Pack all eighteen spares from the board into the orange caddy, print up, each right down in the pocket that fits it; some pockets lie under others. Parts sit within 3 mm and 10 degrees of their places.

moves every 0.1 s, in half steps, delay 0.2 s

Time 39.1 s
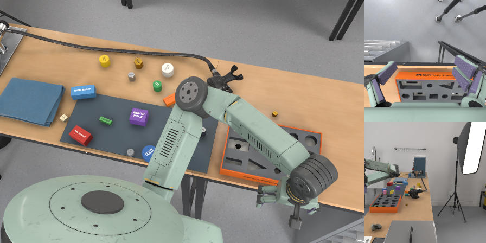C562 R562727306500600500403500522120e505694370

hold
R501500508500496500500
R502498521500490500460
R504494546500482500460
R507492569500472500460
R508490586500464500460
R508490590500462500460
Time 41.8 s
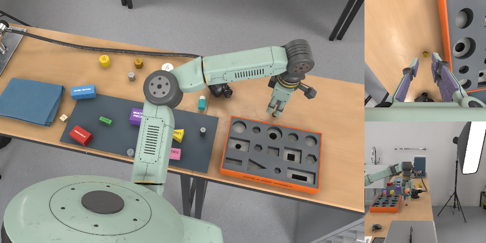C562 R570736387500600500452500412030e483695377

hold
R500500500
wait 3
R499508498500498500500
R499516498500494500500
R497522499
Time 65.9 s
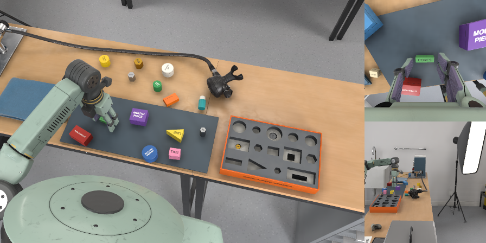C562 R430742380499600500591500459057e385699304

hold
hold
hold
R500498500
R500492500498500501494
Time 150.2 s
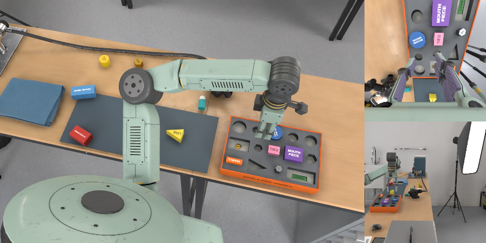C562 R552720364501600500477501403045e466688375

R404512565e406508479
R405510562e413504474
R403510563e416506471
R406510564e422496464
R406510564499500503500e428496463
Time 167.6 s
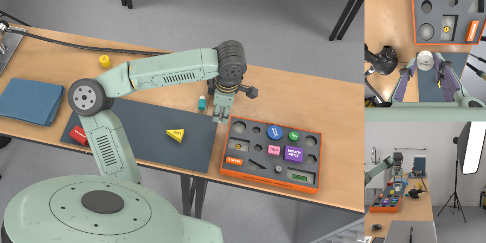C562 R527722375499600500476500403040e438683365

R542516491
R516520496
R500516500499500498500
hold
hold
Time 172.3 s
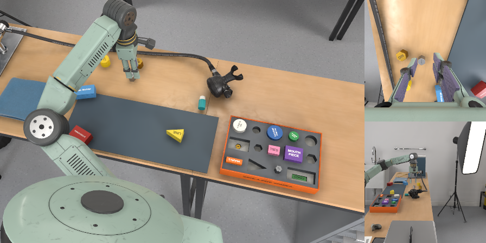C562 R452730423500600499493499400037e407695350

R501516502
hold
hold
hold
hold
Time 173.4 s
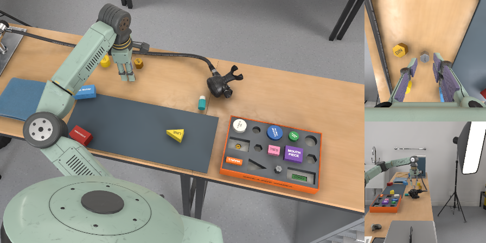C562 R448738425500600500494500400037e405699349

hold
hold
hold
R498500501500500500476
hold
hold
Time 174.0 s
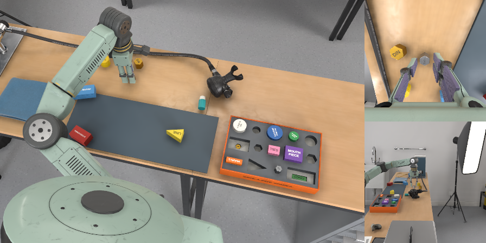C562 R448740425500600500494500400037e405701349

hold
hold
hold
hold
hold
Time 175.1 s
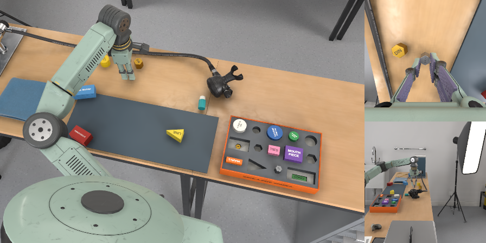C562 R448737425500600500494500400021e405700349

R500488500
hold
R501498502
hold
hold
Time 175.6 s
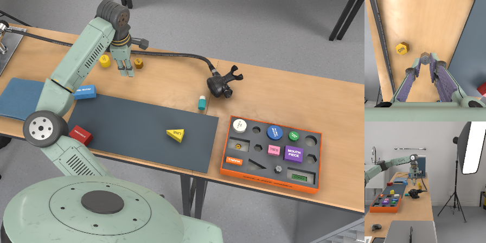C562 R448733425500600500494500400021e406697349

R511498491
R526496480
R550492464500502500500
R570488451500504500500
R587486439500504500500
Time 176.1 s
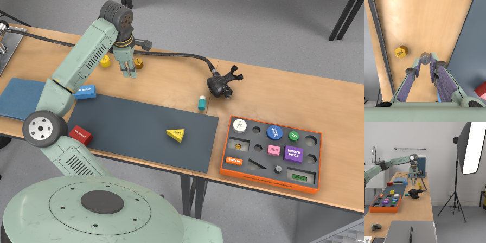C562 R452733423500600500494500400021e406697349

R592486435499504498500
R591486433497504499500
R592486435497506499500
R594486434
R594486434499504498500
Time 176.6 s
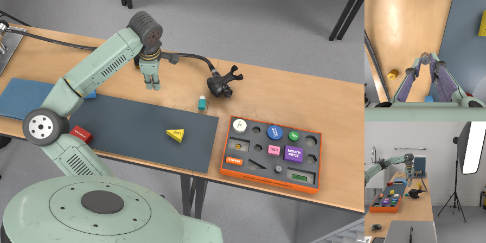C562 R474729407499600500490500401021e408693349

R594486434499504498500
R594484434499506498500
R594484434499506498500
R592486435e553486532
R596486433497504499500e562496543
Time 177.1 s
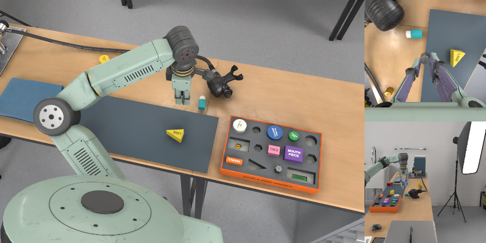C562 R498726390499600501485501401021e417686354

R594486434497506499500e567490539
R592486435e574494540
R591486433500504500500e580500540
R594488434500504500500e587496535
R594488434499506498500e595502536
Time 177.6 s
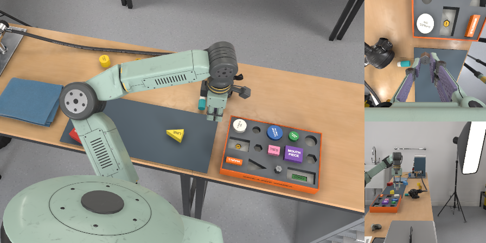C562 R522722373500600500482500402021e433683363

R594490434499506498500e597500528
R589498438e593496519
R575512446500504500500e585510521
R553522462e563526521
R530528479499502498500e533526516
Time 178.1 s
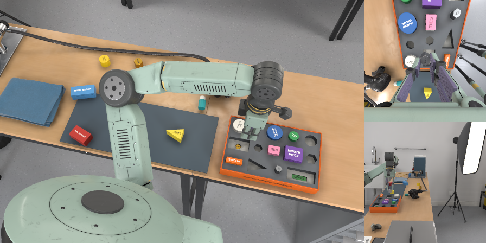C562 R545720357499600500478500403021e457682371

R510524493
R499514498
R498506501
hold
hold
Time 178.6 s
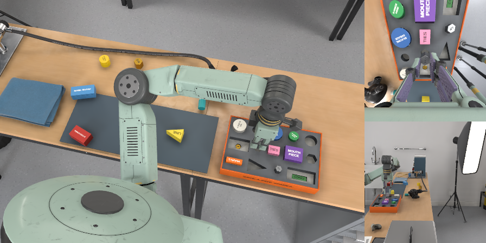C562 R551726353500600500476500403021e466686374

hold
R501514502
R503526501
R501530502
R500522500
R500520500
R500522500
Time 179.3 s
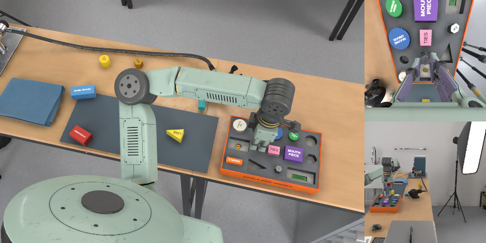C562 R551730353500600500476500403021e465688375

R500520500
R500516500
hold
hold
hold
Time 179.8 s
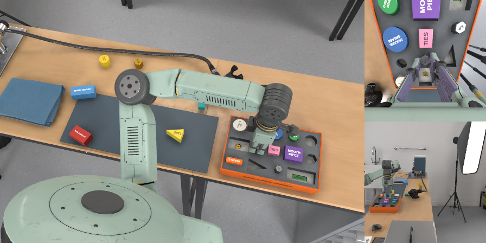C562 R551735353500600500476500403021e465690376

R500502500500500500515
R500502500500500500505
hold
hold
R500492500
R500478500
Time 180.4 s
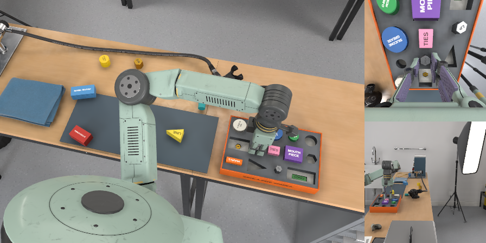C562 R551735353500600500476500403026e465690376

R495452504
R488426512500498500500
R467426529502496499517
R442450553500494500500
R422480572500494500500
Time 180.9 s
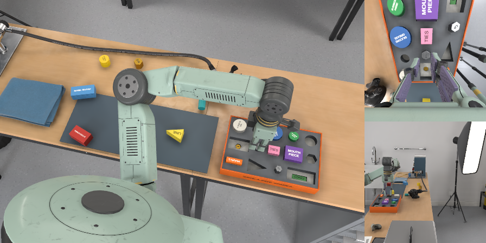C562 R550726354500600500477500403026e464687374

R413500581500494500500
R414510578501496502500
R414510578501496502500
R414510580501494502500e421506473
R411512581501494502500e424504469
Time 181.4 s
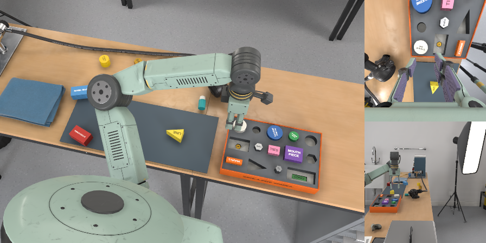C562 R531720371501600500481500402043e446690372

R414510578501494502500e435506471
R414510580e439496465
R413510581500494500500e448492465
R413508581500494500500
R413510581500494500500
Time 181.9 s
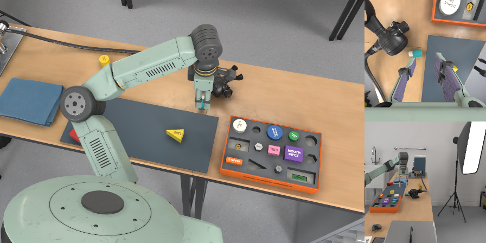C562 R509723391501600500486500401043e428692365

R414512580501496502500e472502481
R412512579501494502500e476486475
R415508577503494501500
R414508580503494501500
R414510580
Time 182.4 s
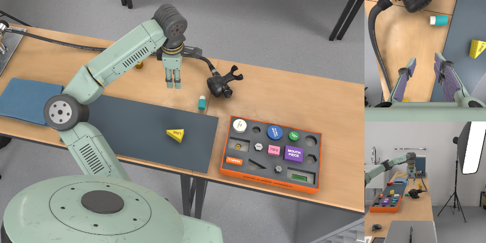C562 R486726412501600499490499400043e419693359

R416512579501496502500
R416512579503494501500
R424516571503494501500
R440522558503496501500
R463526540
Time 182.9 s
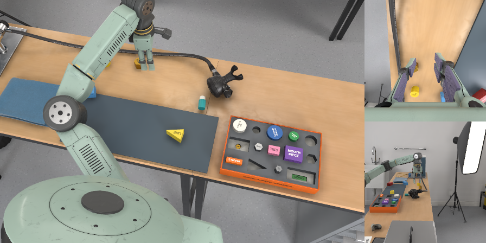C562 R464728432501600499495499400043e418696360

R483528520501498502500
R498522505
hold
hold
R500500500
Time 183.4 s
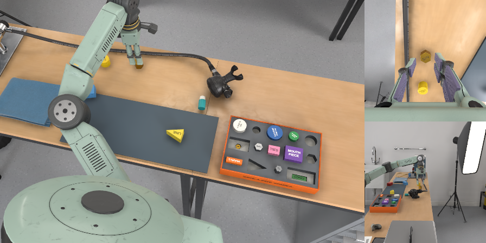C562 R455734441500600499497499400043e419699362

hold
hold
R499508498
R501516497
R501524497502502499500
R502526499
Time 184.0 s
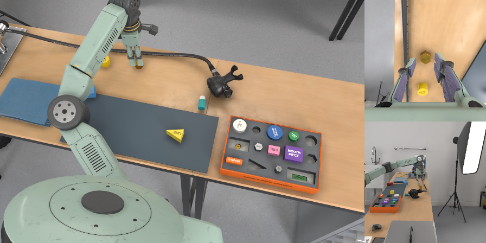C562 R455735440500600500497500400043e419699362

R500522500
R500512500
R500506500
hold
hold
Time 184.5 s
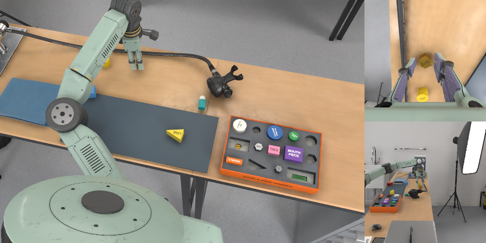C562 R455740440500600500496500400043e417702361

R500500500500500500476
hold
hold
hold
hold
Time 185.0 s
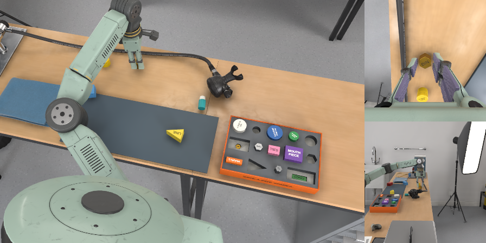C562 R455741440500600500497500400032e416702361

hold
R500498500
R500492500
R500482500
R500472500
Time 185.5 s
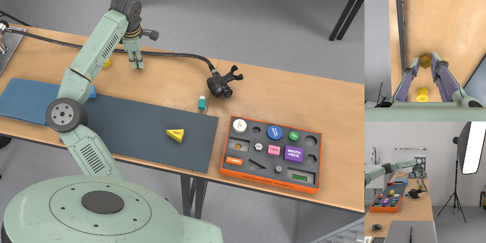C562 R455740440500600500497500400027e416702361

R500466500
R500470500
R500480500
R500490500
hold
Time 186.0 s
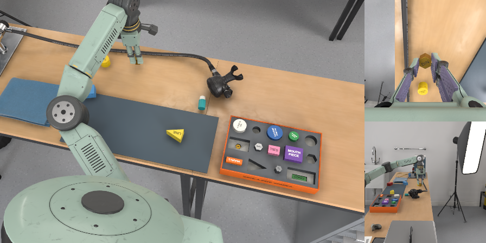C562 R455734440500600500497500400027e418699361

hold
hold
R508492492
R520486481
R539482459500502500500
R559482440
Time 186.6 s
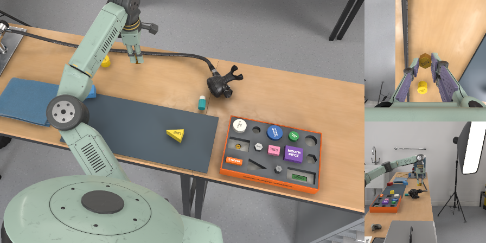C562 R456732439500600500497500400027e418698361

R572484428498504501500
R578486423498504501500
R583488424497504499500
R586488422497504499500
R587490424497504499500
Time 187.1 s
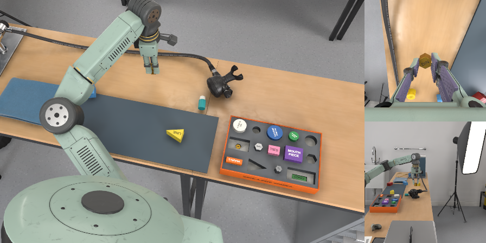C562 R472728423499600501494501400027e416695358

R586490426499504498500
R588490426499504498500
R587488428499504498500
R589488428497504499500
R590488429497504499500
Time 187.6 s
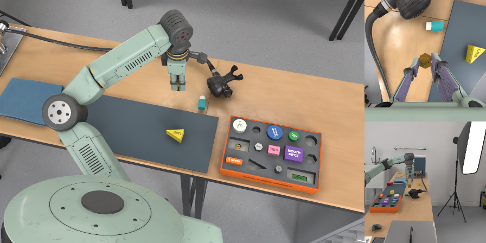C562 R494726404500600501490501400027e419691358

R591490433499504498500
R591490433499504498500
R591490433500504500500
R592488435500504500500e571498533
R594488436499504498500e578504536
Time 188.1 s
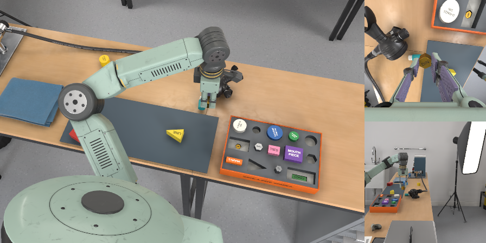C562 R517723386500600500487500401027e431685363

R593490439499504498500
R595490438500504500500e590494523
R596490440500504500500e597506524
R595490442499504498500e598500515
R597490441499504498500
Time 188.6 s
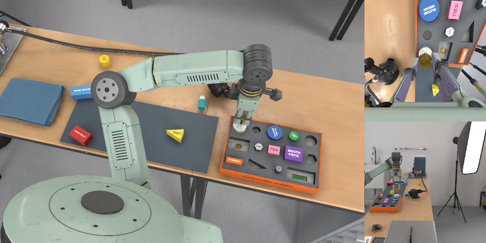C562 R542721370500600500484500401027e452682370

R596488444501504497500e600498501
R598490445501504497500e609512501
R599492447499504498500e612508492
R597494446500504500500
R595498449502504499500
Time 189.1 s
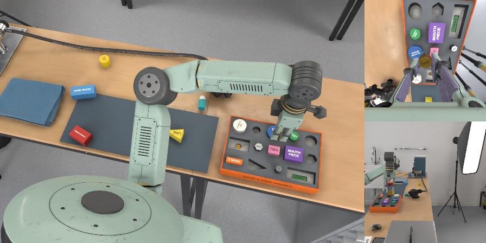C562 R567718356500600500480500402027e479683372

R593510454501504497500
R574526464499504498500
R553538475
R526536489501502497500
R508528499
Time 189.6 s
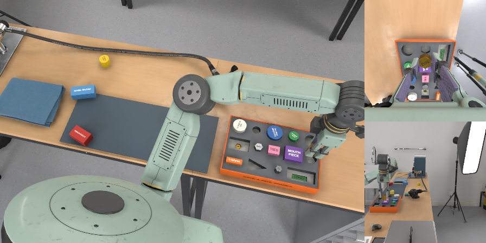C562 R589721344499600500477500403027e504683365

hold
R499506503
R500500500
hold
hold
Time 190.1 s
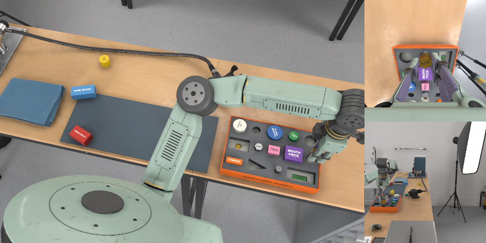C562 R591726343501600500476500403027e506686366

R500512500
R500524500
R500526500
R500520500
R500520500
R498522501
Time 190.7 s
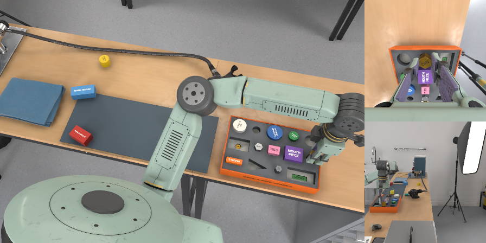C562 R591730343501600500476500403027e506687367

R498520501
R500516500
hold
hold
R500500500
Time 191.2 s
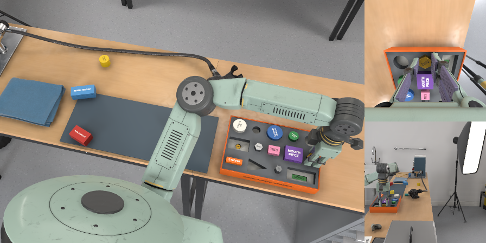C562 R591735343501600500476500403027e505689368

hold
R500500500500498500515
R500500500500498500504
hold
hold
R500498500
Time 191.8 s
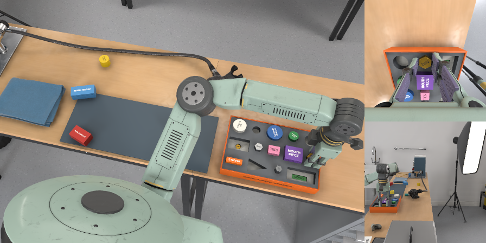C562 R591735343501600500477500403032e505689368

R500486500
R498468501
R490440502500488500500
R478422505500476500537
R448432511500466500500e458476505
R421462518500462500500e435500526
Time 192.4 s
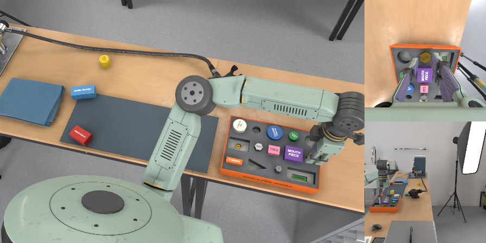C562 R590726344501600500482500402032e505686367

R402488526498460501500e412506533
R398504526498460501500
R395510525499460503500
R395510525501460502500
R398510526499460503500
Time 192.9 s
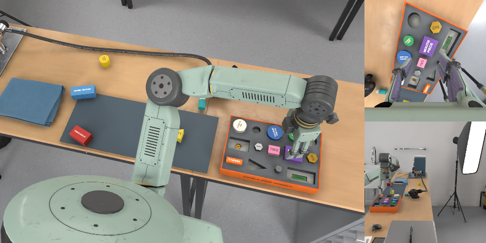C562 R569720349501600500516500401066e487683371

R395512525499458503500
R395512525498460501500
R395512525498460501500
R394512526499458503500e390514482
R395510525499460503500
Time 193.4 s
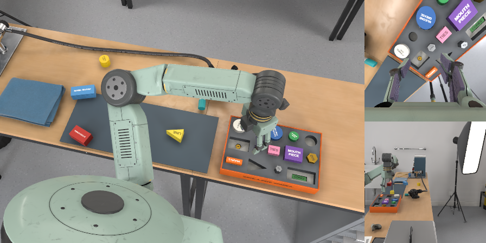C562 R542722355501600500549500413069e458683372

R394510526499460503500
R396512527499460503500
R398512526499460503500
R395512525500460500500e399512436
R397510524500460500500e405510430
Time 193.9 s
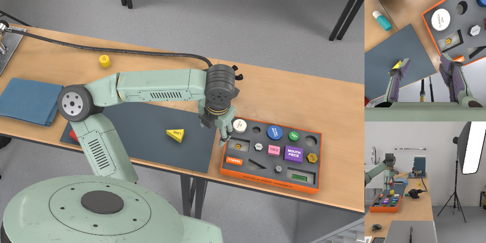C562 R515725362501600500577500436069e430687364

R397512524499460503500
R412518522499464503500
R432526518501472502500
R459530511501482502500
R486526502
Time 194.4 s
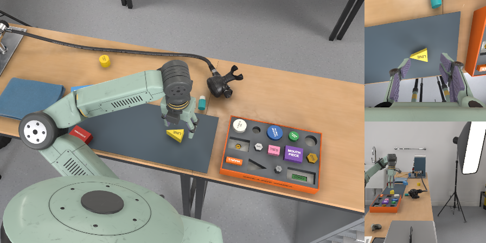C562 R491729367501600500594499465069e407691347

R500516500
hold
hold
hold
hold
R503508501
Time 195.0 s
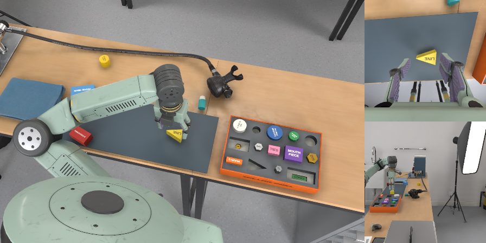C562 R487733368500600500595500470069e403694344

R503516501
R503524501497500499500
R500526500
R500520500
R500512500
R500506500
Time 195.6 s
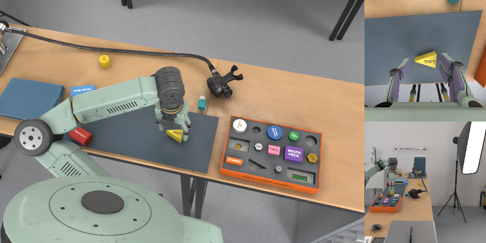C562 R488737368500600499595500470069e403696345

hold
hold
R500500500500500500477
hold
hold
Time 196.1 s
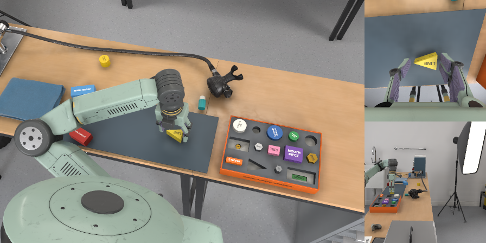C562 R488739368500600499595499470069e402697345

hold
hold
hold
R500498500
R500492500
